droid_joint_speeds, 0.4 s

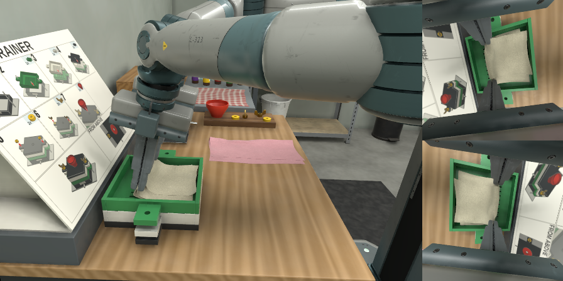R joints 88 -5 -97 64 79 -75 -16, 710 170 84, 23 3 -97, 97 -5 23, 2. L joints 88 43 -96 92 78 -73 -41, 714 293 85, 23 -5 -97, -97 4 -23, 2. Torso joints 687. Base. Camera 583 792 406, 0 -91 -42, -100 -1 3

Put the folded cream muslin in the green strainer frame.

[-0.04, -0.05, -0.01, -0.17, -0.03, 0.05, -0.10, 0.88, -0.03, -0.06, -0.01, -0.14, 0.00, 0.05, -0.07, 0.88, 0.001, 0.000, 0.000, 0.000]
